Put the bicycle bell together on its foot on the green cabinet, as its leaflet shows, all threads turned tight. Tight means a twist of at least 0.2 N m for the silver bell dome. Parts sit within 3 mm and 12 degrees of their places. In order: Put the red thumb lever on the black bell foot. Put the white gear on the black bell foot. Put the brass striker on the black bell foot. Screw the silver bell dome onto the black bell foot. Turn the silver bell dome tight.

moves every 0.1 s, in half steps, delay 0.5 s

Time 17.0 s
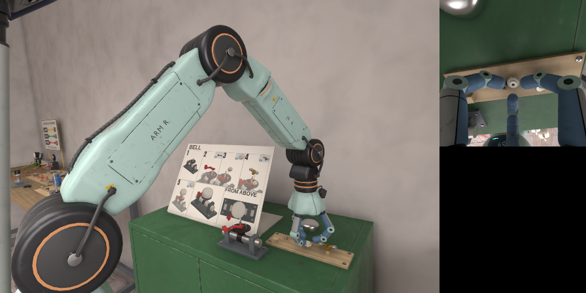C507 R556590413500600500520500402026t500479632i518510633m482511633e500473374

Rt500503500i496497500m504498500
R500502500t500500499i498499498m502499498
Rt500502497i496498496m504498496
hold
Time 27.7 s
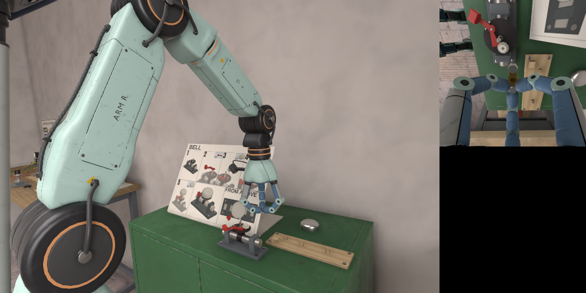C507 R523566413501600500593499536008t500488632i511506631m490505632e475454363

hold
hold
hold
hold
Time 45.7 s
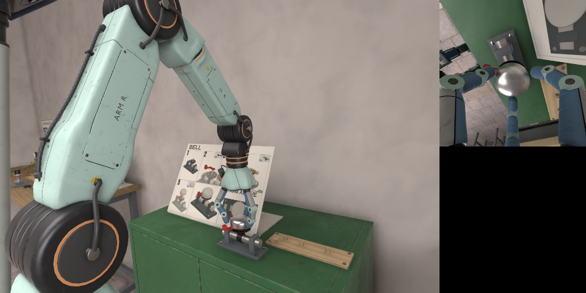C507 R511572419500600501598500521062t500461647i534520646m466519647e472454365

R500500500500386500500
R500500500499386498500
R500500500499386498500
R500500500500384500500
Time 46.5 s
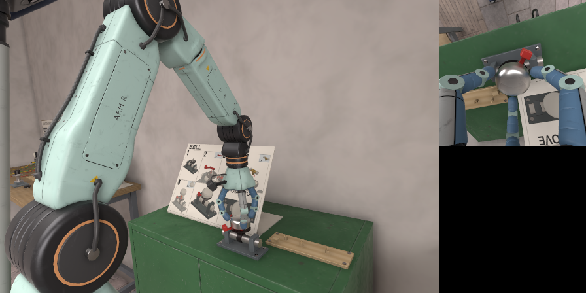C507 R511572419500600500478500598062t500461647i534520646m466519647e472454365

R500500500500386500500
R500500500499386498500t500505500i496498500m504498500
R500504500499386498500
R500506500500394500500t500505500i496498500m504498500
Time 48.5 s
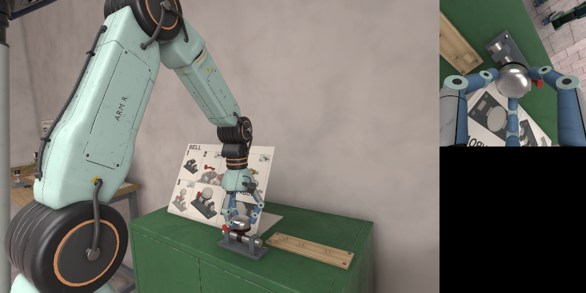C507 R511573418501600500405501532052t500467646i530517646m470518646e472454365

R501500502500612500500
R501500502502614499500
R501500502502614499500
R503500501501616502500
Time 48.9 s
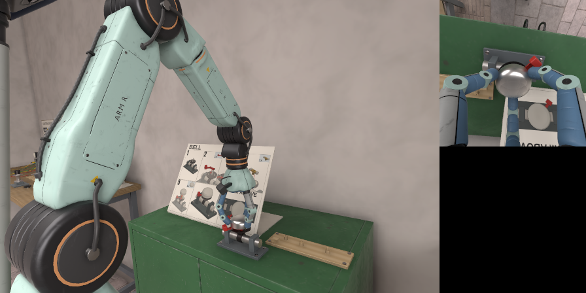C507 R511573418500600500461500592052t500467646i531517646m470518646e472454365

R503500501501614502500
R503500501502612499500
R503500501502614499500
R503500501500614500500
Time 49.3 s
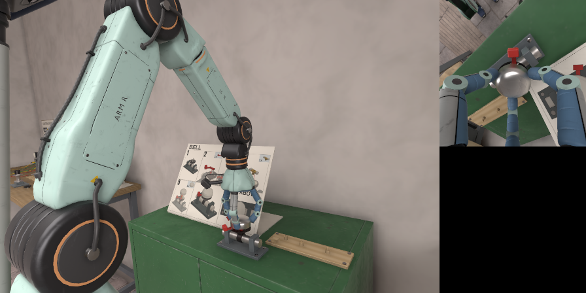C507 R511573418501600500552500585052t500467646i530517646m470517646e472454365

R503500501500612500500
R502500499502614499500
R502500499502614499500
R502500499500616500500
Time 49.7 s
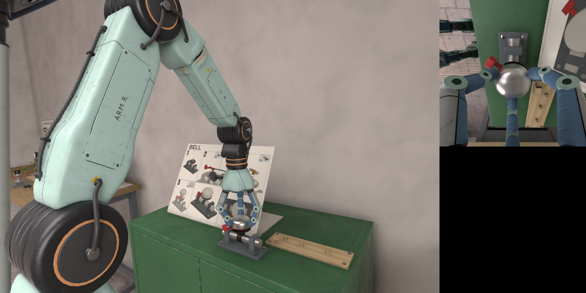C507 R511573418500600500596500527052t500466646i530517646m470517646e472454365

R502500499500614500500
R502500499502614499500
R502500499502614499500
R502498499501614502500
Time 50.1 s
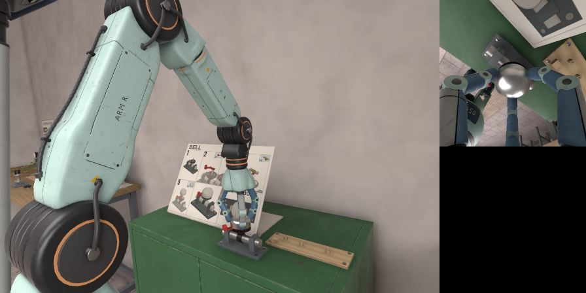C507 R511573419500600500585500447052t500466646i530517646m470516646e472454365

R502498499501606502500t500508498i489497497m511495497
R502498499500568500500t500503499i496499499m504498499
R500496500499516498500t500499500i501500500m499500500
R500494500499456498500t500496500i503501500m498501500
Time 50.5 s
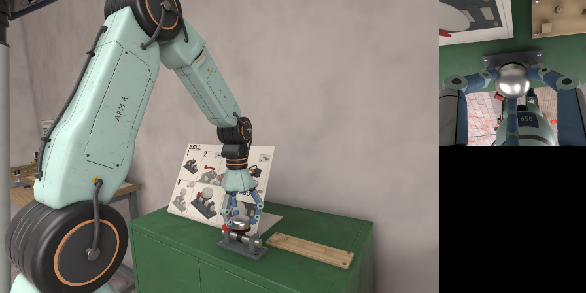C507 R511573419501600500516500401052t500466646i530517646m470516646e472454365

R500494500500410500500t500496500i503501500m498502500
R500498500500392500500
R500500500499390498500t500498500i502501500
R500500500499388498500
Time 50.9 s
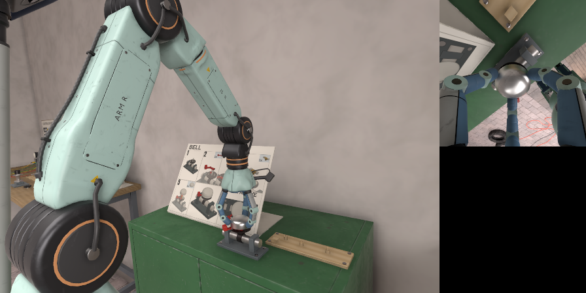C507 R511573418500600501457501410054t500466646i530518646m468517646e472454365

R500500500498388501500
R500500500498386501500
R500500500500386500500m500501500
R500500500500386500500
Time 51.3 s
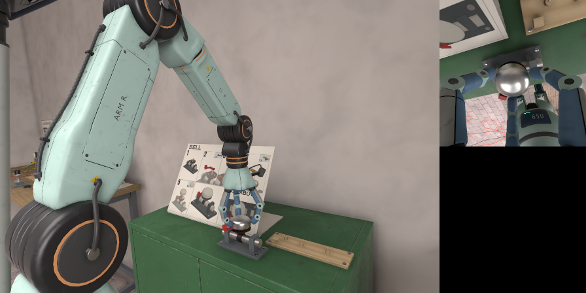C507 R511572418500600501520500402060t500462646i532519646m466519647e472454365

R500500500500388500500t500499500
R500500500500386500500
R500500500499384498500
R500500500499384498500
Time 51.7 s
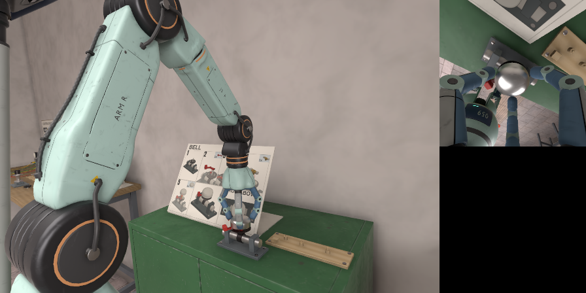C507 R511572418500600500587500450061t500461646i533519646m466519647e472454365

R500500500500388500500
R500500500500388500500
R500500500500388500500
R500500500499388498500
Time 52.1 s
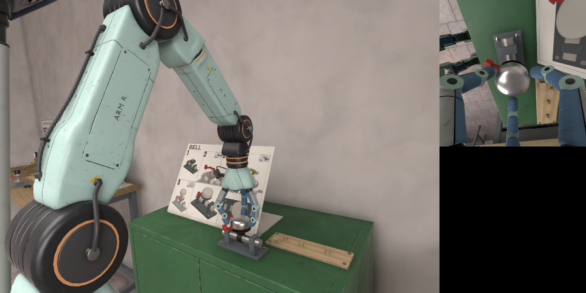C507 R511572418500600500595500531062t500460646i533519646m466520647e472454365

R500500500499388498500
R500500500499388498500
R500500500498386501500
R500500500498386501500
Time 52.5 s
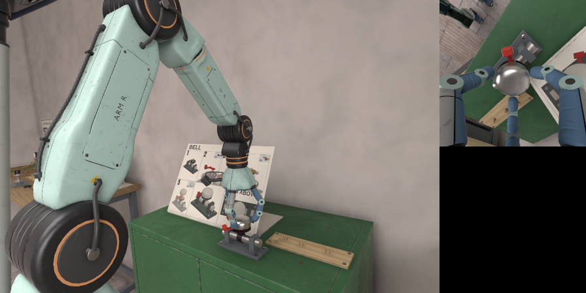C507 R511572418500600501539499592062t500460646i533519646m466520647e471454365

R500500500499388498500
R500500500499386498500
R500500500500388500500
R500500500500388500500
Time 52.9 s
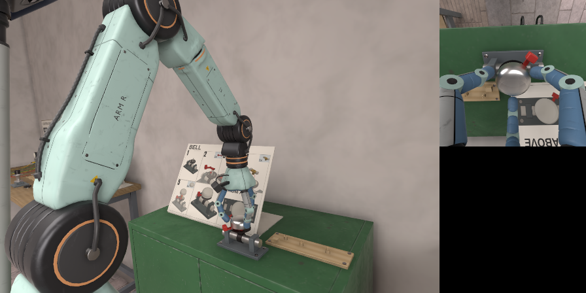C507 R511572418500600501457500590062t500460646i533519646m466520647e471454365

R500500500500386500500t500504501i497498501m504497500
R500502500500388500500
R500506500500394500500t500505500i496498500m504497500
R500506500499434498500t500506500i495498500m504498500
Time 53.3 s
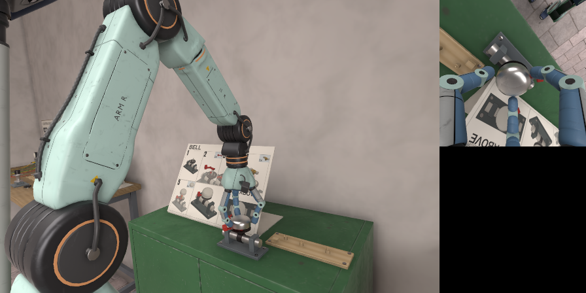C507 R511572418500600500402500519062t500460646i533519646m466520647e472454365

Rt500506500i499500500m500501500
Rt500502499i497498499m504499499
Rt500506498i491494497m510496497
R499502498500508500500t500510496i486491495m516492495
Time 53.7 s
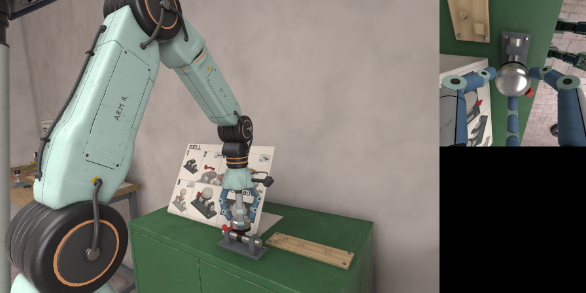C507 R511572418500600500415500448056t500464647i531518647m469518647e472454365

R502502499501546502500t500511496i486491495m516492495
R502502499501590502500
R502502499500612500500
R500502500500616500500t500510497
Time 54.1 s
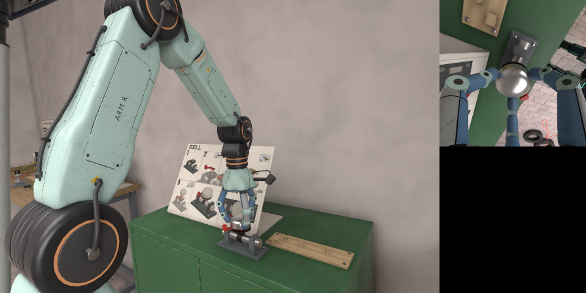C507 R511573419501600500427500432054t500466647i530518647m468517647e472454365

R500502500500614500500i485492495
R500502500500616500500
R500502500500614500500
R500502500500614500500
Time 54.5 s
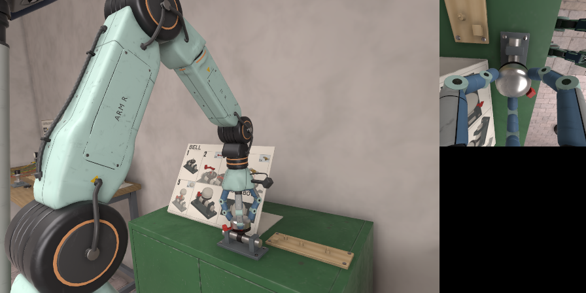C507 R511573418500600500405500470052t500467646i530517646m470517646e472454365

R500502500501618502500
R500502500503616501500
R500500500500616500500
R501500502500614500500i485493495
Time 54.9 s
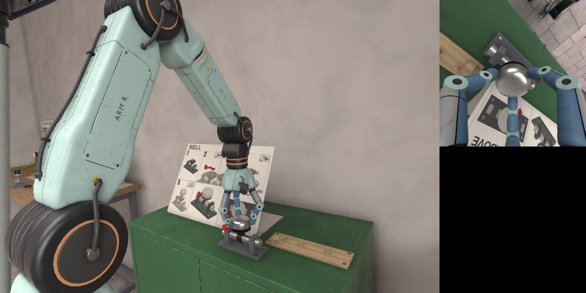C507 R511573418500600500413500550051t500467646i530517646m470517646e472454365

R501502502500616500500t500509498i486494496m512492496
R501502502500614500500t500504499i491498498m506496498
R503502501501612502500
R503502501503614501500
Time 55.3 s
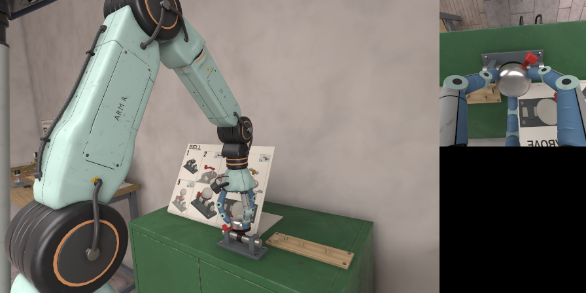C507 R511573418500600501480500598051t500467646i530517646m471517646e472454365

R502502499502614499500
R500502500500612500500
R501502502500614500500t500506499i492498498m505497499
R503502501500614500500
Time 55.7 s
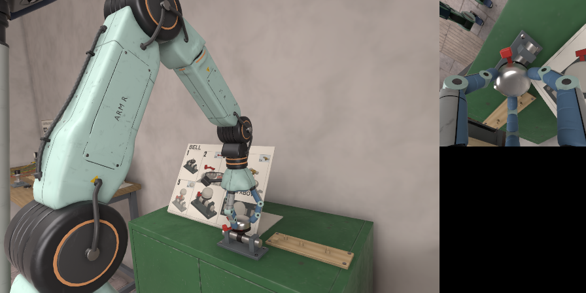C507 R511573418500600500561500579052t500466646i530517646m470516646e472454365

R502502499500612500500
R502502499502612499500
R502502499502616499500
R502502499501612502500
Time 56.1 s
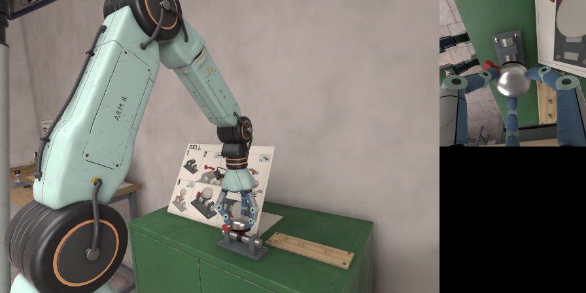C507 R511573418500600500600500507052t500466646i530517646m470516646e472454365

R503502501501612502500
R503502501500614500500
R500502500500612500500i495497499m508497498
R500502500500604500500t500504499i496497499m506498499
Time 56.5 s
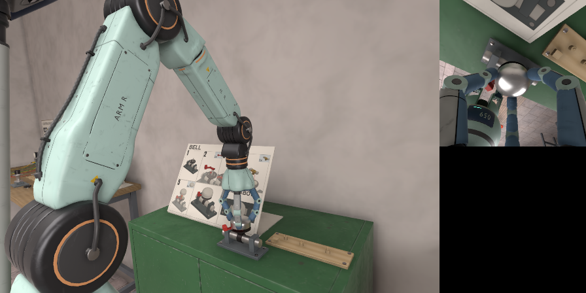C507 R511573418501600500571500430052t500465647i529517646m470516646e472454365

R502500499500568500500t500501500i499499500m502499500
R502498499500516500500t500499500i500501500m499500500
R502496499500458500500t500496500i502502500m497501500
R500496500500412500500t500496500i503502500m496502500
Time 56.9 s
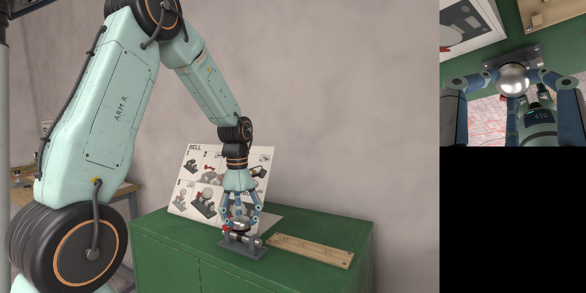C507 R511573418500600500485500401052t500466647i529518646m469516646e472454365

R500496500499390498500
R500498500499388498500t500498500i503501500m499501500
R500500500500384500500m500501500
R501500502500388500500i502500500
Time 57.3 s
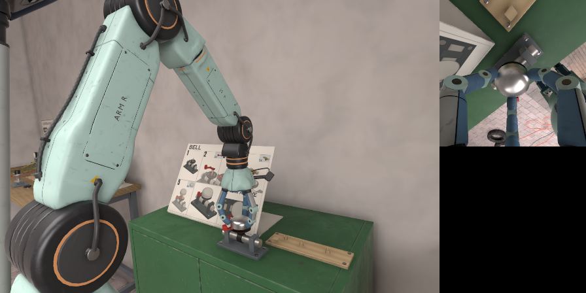C507 R511572418500600500462500408054t500465647i529518646m468516647e472454365

R500500500500388500500m500501500
R500500500500388500500
R500500500500386500500m500501500
R500500500499388498500
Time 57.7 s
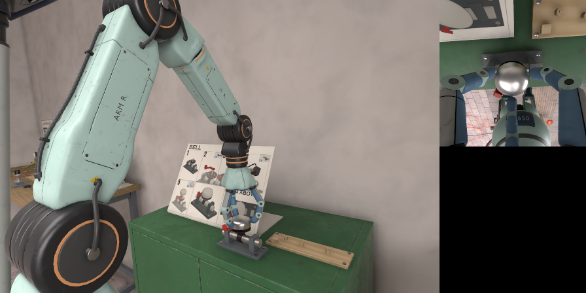C507 R511572418500600500540500408061t500461647i532520646m465518647e471454365

R500500500499388498500
R500500500500384500500
R500500500500384500500
R500500500499386498500
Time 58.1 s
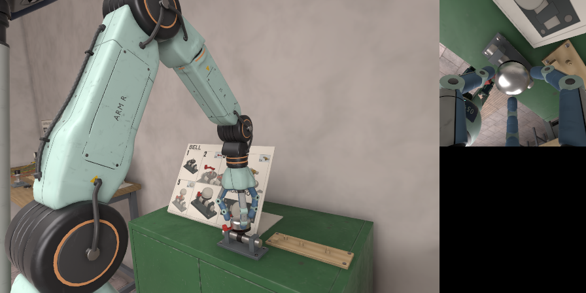C507 R511572418500600500595500469063t500461647i534519646m465519647e471454365

R500500500499388498500
R500500500498388501500
R500500500498388501500
R500500500499386498500
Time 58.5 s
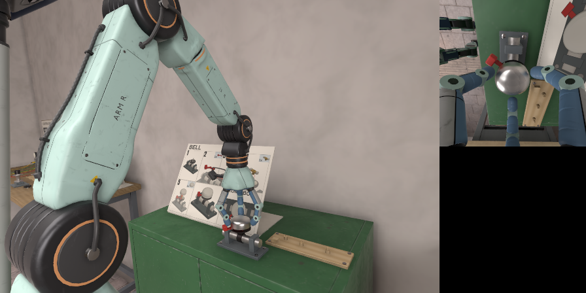C507 R511572418500600501586499551063t500461647i534519646m466520647e471454365

R500500500499388498500
R500500500500386500500
R500502500500386500500
R500500500499386498500
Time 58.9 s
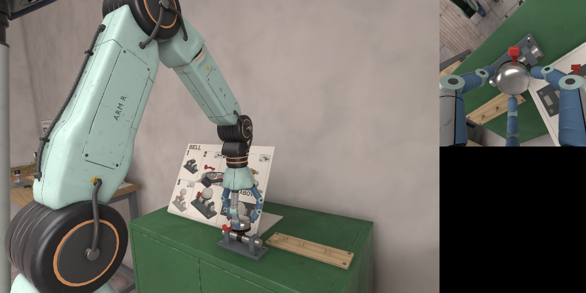C507 R511572418500600500519500598063t500461647i534519646m466520647e471454365

R500500500499388498500
R500500500500384500500
R500500500500386500500
R500500500499386498500t500505500i496498500m505498500
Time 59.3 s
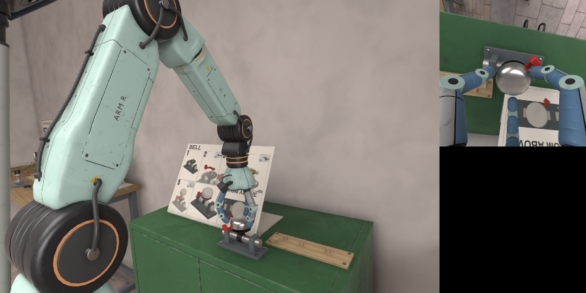C507 R511572418500600500431500572063t500461647i534519646m466520647e472454365

R500504500499388498500
R500506500500394500500t500505500m504497500
R500504500500432500500t500505500i496498500m504497500
R500502500500476500500t500505500i501500501m501500500
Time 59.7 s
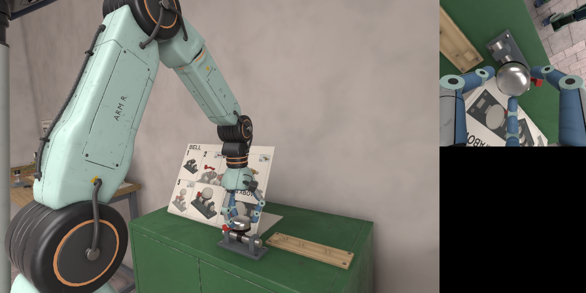C507 R511572418500600500400500497063t500461647i534519646m466520647e472454365

Rt500504499i496497499m506498498
Rt500508497i490494497m512495496
R499502498500508500500t500511496i485491495m516492495
R501502497500548500500
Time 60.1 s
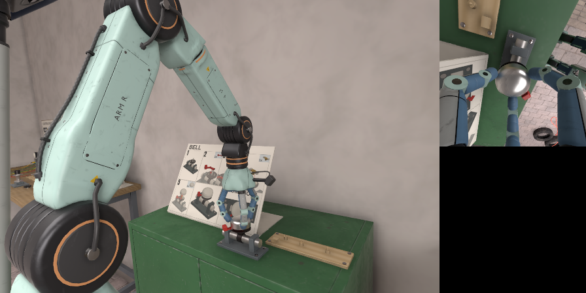C507 R511572418500600500424500435054t500466647i530518646m469517647e472454365

R502502499500590500500
R500502500500610500500i487493496
R500502500500614500500
R500502500501614502500
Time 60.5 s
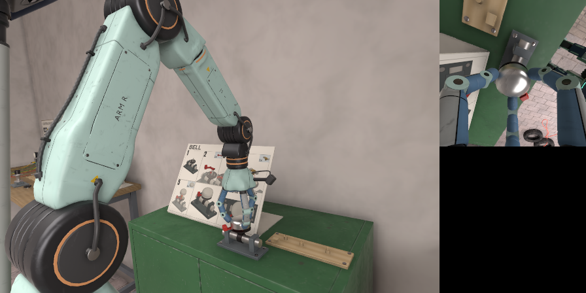C507 R511572418500600501426501433051t500467646i529517646m470517646e472454365

R500502500501614502500i486494495
R502502499500614500500
R500502500500616500500
R500502500501614502500
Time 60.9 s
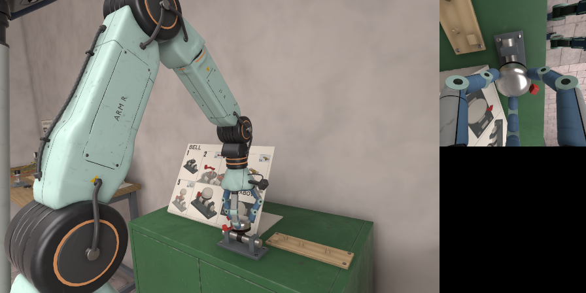C507 R511572418501600500401501490050t500468646i529516646m471517646e472454365

R501502502501616502500
R501502502500616500500i485495495m513491495
R501502502500614500500
R501502502503614501500
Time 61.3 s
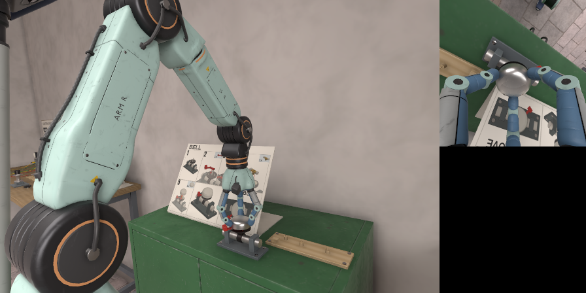C507 R511572418501600500426500568050t500468646i530516646m472518646e472454365

R503502501503616501500
R503502501500616500500
R503502501500614500500m511492496
R503502501500616500500
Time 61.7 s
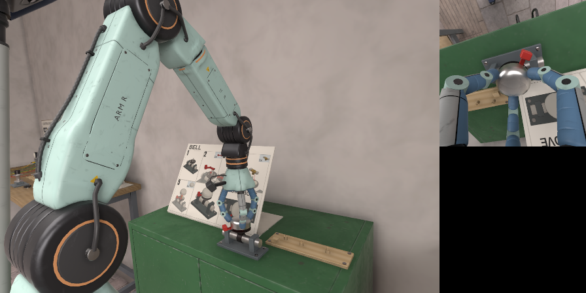C507 R511572418500600500502500600050t500468646i529516646m472517646e472454365

R503502501502616499500
R503502501502616499500t500507498i490498498m507495498
R503502501501614502500t500504499i494500499m504497499
R503502501501618502500
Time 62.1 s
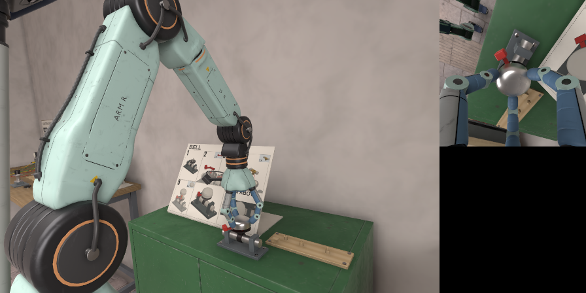C507 R511572418500600500576500565049t500468646i529516646m472517646e472454365

R502502499500618500500
R502502499500616500500t500506499i495498499
R502502499500616500500
R502502499500618500500
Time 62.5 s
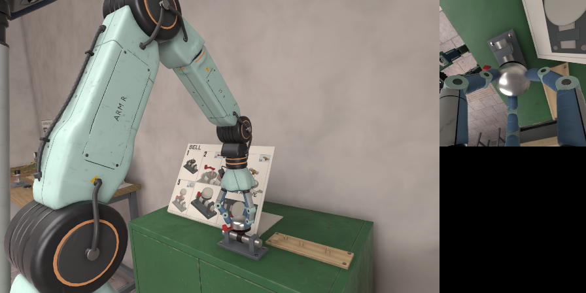C507 R511572418500600500599500487050t500467646i528517645m471516646e472454365

R502502499500614500500
R503502501500616500500t500506498i496497499
R503502501500608500500t500505498i497498499m504498499
R500500500500570500500t500501500i499499500m502499500
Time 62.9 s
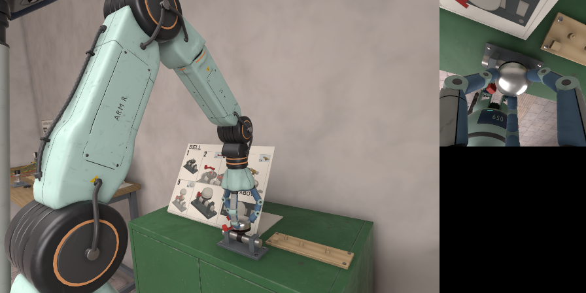C507 R511572418500600500555500417050t500466647i528517646m471516646e472454365

R500498500500518500500t500498501i501501500m499500500
R500498500500460500500t500496501i503502500m497501500
R500496500499418498500t500495500i504503500m496502500
R500498500499398498500
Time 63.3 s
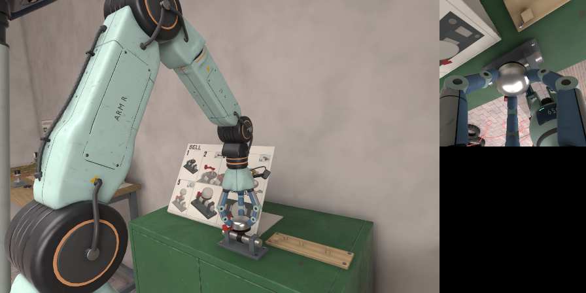C507 R511572418500600500475500403050t500467646i527517646m471516646e472454365

R500500500500392500500
R502500499500392500500t500499500i502500501m499501500
R502500499500394500500i502500501
R500500500500392500500
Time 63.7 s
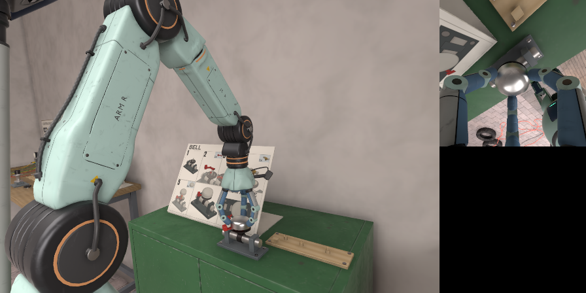C507 R511572418500600500477500403055t500464647i529518646m468517646e472454365

R501500502500394500500i501500500
R501500502500392500500
R500500500500392500500
R500500500499394498500
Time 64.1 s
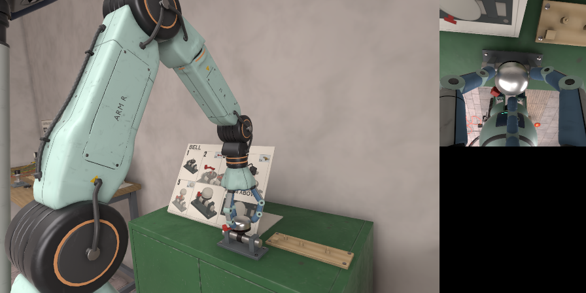C507 R511572418500600500553500415061t500461647i533520646m466519646e471454365

R500500500499394498500t500506500i496497500m504498500
R500504500500394500500
R500506500500400500500t500506500m504498500
R500504500500438500500t500501500i496498500m504498500
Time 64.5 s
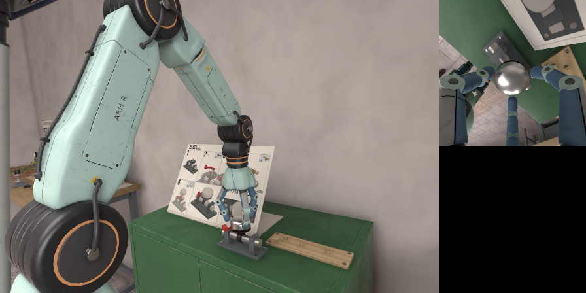C507 R511572418500600500598500479062t500461647i534520646m466519646e472454365

R500502500500476500500i496498500m504498500
Rt500502499i499500500m501500500
Rt500507498i495496498m505497498
R500502500500508500500t500512496i489493496m511494496
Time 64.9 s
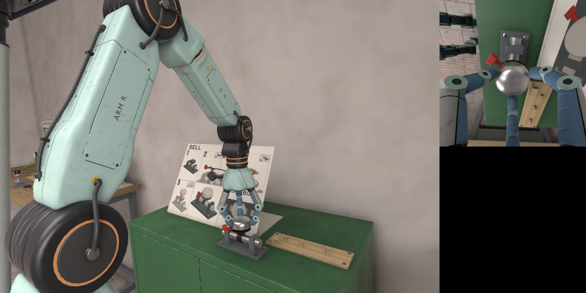C507 R511572418500600501584499554055t500465647i531518646m469518646e472454365

R500502500500540500500t500516495i483490494m516491494
R500502500500574500500
R501502502500590500500m514490495
R501502502500594500500
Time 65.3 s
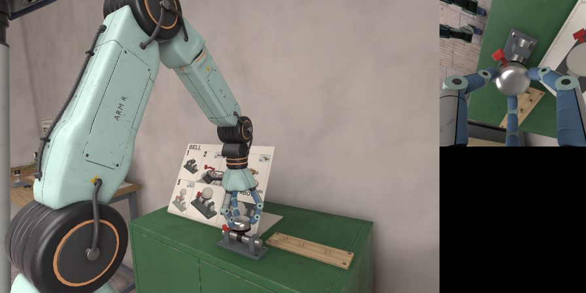C507 R511572418500600501572499569053t500465647i530518647m471517647e472454365

R503502501500596500500i484491494
R503502501500590500500t500510497i488493496m511493496
R503502501500558500500t500504499i496498499m504498499
R503502501500522500500t500499500i501501500m499501500
